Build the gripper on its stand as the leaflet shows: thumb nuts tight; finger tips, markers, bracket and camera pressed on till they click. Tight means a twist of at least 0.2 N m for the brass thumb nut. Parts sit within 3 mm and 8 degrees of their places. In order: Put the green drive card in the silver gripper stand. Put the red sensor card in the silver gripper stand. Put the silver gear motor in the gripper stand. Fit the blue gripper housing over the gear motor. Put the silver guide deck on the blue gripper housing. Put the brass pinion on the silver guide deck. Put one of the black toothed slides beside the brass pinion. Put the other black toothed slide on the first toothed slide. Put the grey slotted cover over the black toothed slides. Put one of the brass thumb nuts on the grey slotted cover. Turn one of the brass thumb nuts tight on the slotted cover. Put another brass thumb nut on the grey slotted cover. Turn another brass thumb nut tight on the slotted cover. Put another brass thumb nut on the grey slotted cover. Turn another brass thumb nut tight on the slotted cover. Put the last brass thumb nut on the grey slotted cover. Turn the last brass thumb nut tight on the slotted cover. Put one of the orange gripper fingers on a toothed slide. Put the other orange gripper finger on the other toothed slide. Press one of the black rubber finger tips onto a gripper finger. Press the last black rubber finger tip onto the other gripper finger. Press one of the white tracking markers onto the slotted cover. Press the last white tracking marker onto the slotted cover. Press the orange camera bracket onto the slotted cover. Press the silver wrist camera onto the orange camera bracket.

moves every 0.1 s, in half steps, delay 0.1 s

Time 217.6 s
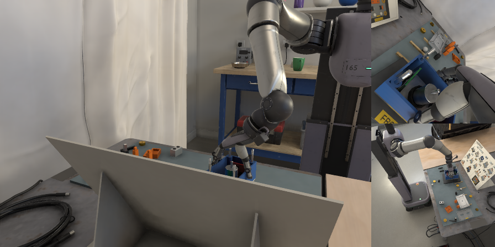C518 R530582402502600496418503557081t513491604i517589604m504587606r490586603e552482440

Rt500498499i500503498m500503499r500503500
Rt500498500i500504498m500504498r500504499
Rt500499500i500504498
R502492500i500501499
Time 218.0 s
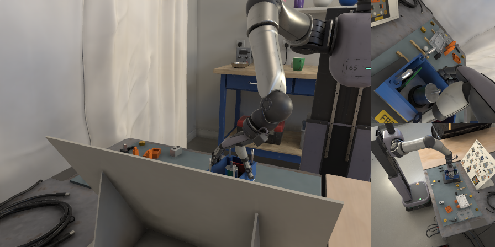C518 R530583402502600496418504557081t513487602i518593602m504590605r490590602e552482440

R502480500i500498501
R502462500i500496502
R502446500t500498499i500498502
R504442501i500499501m500501500r500501499
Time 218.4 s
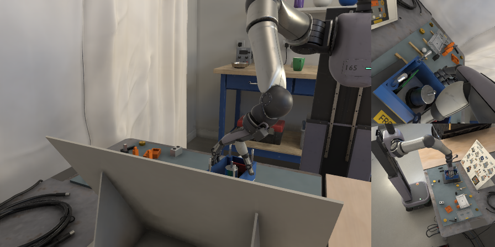C518 R530579402502600496418504557081t513487602i517591602m504592604r490591602e552480442

R504450499t500499499i500501500
R504466499
hold
hold
